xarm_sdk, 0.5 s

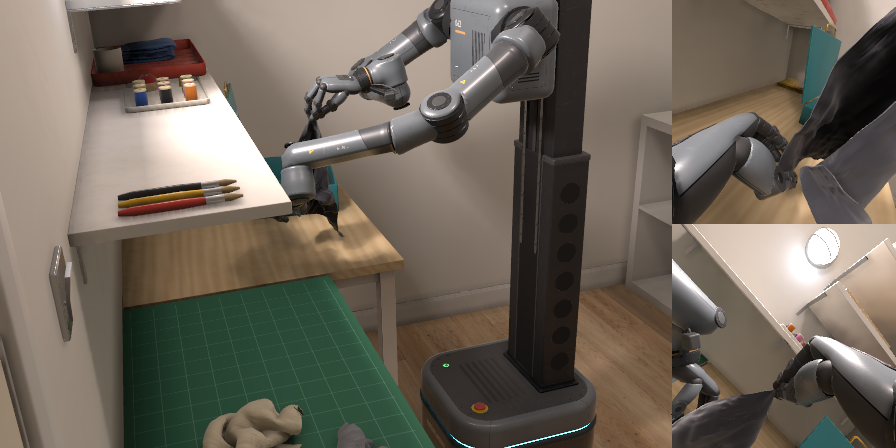R 542 -10 1129, 61 -15 -78, 80 9 60, 0, tips 15 42 124, 24 49 124, 6 50 124, -13 47 121. L 613 22 906, -49 -51 -70, -72 69 0, 23, tips 17 -28 123, 25 -67 125, 6 -68 125, -14 -67 121. Base. Camera 970 1757 1581, -24 -90 -38, -96 28 -6
right.set_servo_cartesian([542.3, -10.3, 1128.5, 142.5, 10.1, 88.9])
right.set_gripper_position(0)
right.move_thumb(14.6, 42.5, 124.0)
right.move_index(23.6, 49.1, 124.5)
right.move_middle(5.6, 49.7, 124.4)
right.move_ring(-12.6, 47.2, 120.5)
left.set_servo_cartesian([612.8, 22.2, 906.1, 179.7, -45.4, -133.3])
left.set_gripper_position(202)
left.move_thumb(16.8, -28.1, 123.0)
left.move_index(25.3, -66.5, 124.6)
left.move_middle(5.6, -68.3, 124.7)
left.move_ring(-14.4, -67.3, 120.8)
base.move(0.0, 0.0, 0.0)

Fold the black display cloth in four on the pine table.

right.set_servo_cartesian([542.2, -10.3, 1128.6, 142.5, 10.1, 88.8])
right.move_thumb(20.3, 71.5, 110.7)
right.move_index(21.9, 33.6, 117.4)
right.move_middle(5.6, 41.4, 120.5)
right.move_ring(-13.1, 47.1, 120.5)
left.set_servo_cartesian([612.9, 22.1, 906.5, 179.7, -45.4, -133.4])
left.set_gripper_position(85)
left.move_thumb(17.2, -35.5, 121.6)
left.move_index(25.0, -61.6, 123.6)
left.move_middle(5.6, -63.7, 123.9)
left.move_ring(-14.2, -63.1, 120.7)
base.move(0.1, 0.0, 0.0)
